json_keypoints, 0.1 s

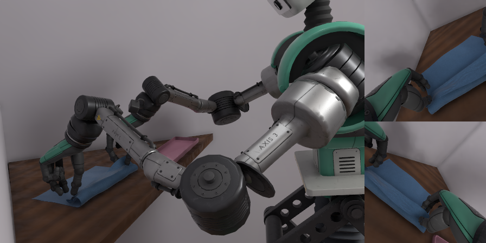R 541 -29 921, -1 -1 -100, 99 -11 -1, 14, tips 15 33 124, 24 60 125, 6 63 125, -10 40 64, -21 39 57. L 596 173 914, -1 -1 -100, -98 20 1, 16, tips 15 -32 124, 24 -62 126, 6 -63 125, -10 -41 63, -21 -39 58. Base. Camera 178 890 1234, 20 -96 -21, -98 -20 -2
{"right": {"points": [542.4, -28.6, 1040.9, 524.5, -27.4, 921.0, 558.1, -31.0, 920.7], "thumb": [15.2, 32.7, 124.3], "index": [23.5, 60.1, 125.2], "middle": [6.2, 63.0, 125.2], "ring": [-9.6, 40.3, 63.7], "little": [-21.2, 38.9, 57.0]}, "left": {"points": [597.5, 174.1, 1033.9, 578.8, 176.8, 914.1, 613.8, 169.5, 913.8], "thumb": [15.0, -31.9, 124.0], "index": [23.7, -62.2, 126.4], "middle": [6.3, -63.2, 125.2], "ring": [-10.2, -40.8, 62.8], "little": [-21.4, -39.2, 58.0]}, "base": [0.0, 0.0, 0.000]}

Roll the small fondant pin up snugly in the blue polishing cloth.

{"right": {"points": [545.2, -29.3, 1054.5, 523.6, -27.7, 934.6, 565.0, -32.1, 934.3], "thumb": [15.2, 28.7, 124.3], "index": [23.8, 65.2, 125.3], "middle": [6.2, 65.0, 125.2], "ring": [-9.6, 40.3, 65.7], "little": [-20.9, 39.6, 58.4]}, "left": {"points": [600.4, 173.5, 1045.5, 579.1, 176.7, 925.7, 619.5, 168.2, 925.4], "thumb": [15.0, -28.9, 124.0], "index": [23.6, -66.0, 124.9], "middle": [6.3, -64.2, 125.1], "ring": [-10.0, -40.9, 64.4], "little": [-21.4, -39.2, 60.0]}, "base": [0.1, 0.1, 0.000]}
